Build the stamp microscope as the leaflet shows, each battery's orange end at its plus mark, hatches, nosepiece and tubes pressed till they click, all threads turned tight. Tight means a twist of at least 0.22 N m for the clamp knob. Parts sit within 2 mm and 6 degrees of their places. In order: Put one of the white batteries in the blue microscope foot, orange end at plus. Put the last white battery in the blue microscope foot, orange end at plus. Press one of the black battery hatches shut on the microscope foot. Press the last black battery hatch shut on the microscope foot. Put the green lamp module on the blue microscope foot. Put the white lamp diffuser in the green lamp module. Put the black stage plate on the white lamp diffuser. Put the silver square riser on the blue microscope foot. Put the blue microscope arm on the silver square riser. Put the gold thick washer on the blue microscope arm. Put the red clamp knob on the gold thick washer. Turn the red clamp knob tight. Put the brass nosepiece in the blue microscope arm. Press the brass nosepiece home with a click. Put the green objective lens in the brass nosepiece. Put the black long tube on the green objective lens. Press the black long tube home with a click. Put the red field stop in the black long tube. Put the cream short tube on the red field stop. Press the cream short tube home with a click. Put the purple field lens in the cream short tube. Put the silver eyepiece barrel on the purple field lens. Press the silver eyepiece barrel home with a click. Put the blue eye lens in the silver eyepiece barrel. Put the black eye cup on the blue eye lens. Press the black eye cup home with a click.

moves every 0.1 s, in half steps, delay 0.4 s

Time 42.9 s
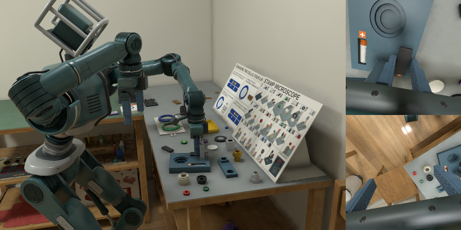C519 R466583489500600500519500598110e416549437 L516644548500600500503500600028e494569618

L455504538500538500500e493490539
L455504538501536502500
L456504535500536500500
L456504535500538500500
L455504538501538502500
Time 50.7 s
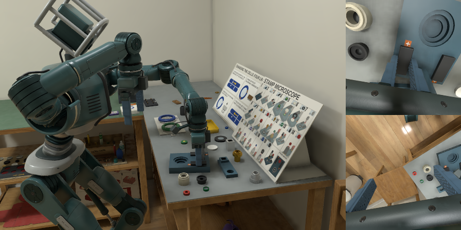C519 R466583489500600500519500598110e416549437 L516646528501600500503500600023e492574598

hold
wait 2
L498480501
L490464506500504500500
L464466526500516500500
L437484551500528500500
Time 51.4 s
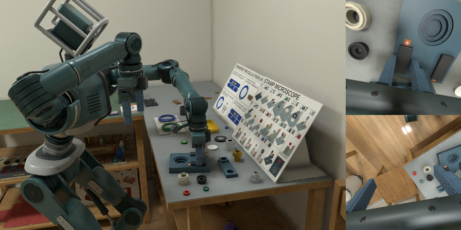C519 R466583489500600500519500598110e416549437 L516646529501600500503500600028e492573598

L421494563500534500500
L418502565500536500500
L424504568501538502500
L434504574501538502500e496482568
L452504577501538502500
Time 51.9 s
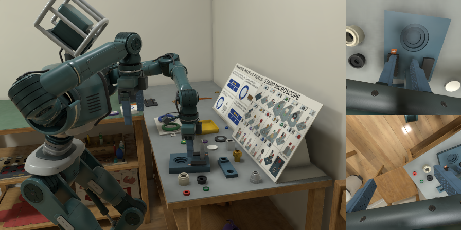C519 R466583489500600500519500598110e416549437 L507640536501600500517500599028e493568606

L472504579501538502500
L493506583501538502500
L511504586500538500500
L530504591500538500500
L543504593503538501500
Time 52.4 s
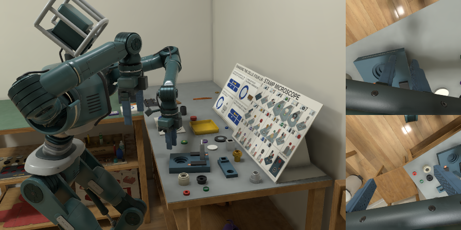C519 R466583489500600500519500598110e416549437 L490640555501600500550500587028e493563625

L548504590503536501500
L545502580500532500500e466500564
L532504558500522500500e476502542
L519506533502514499500
L510506517
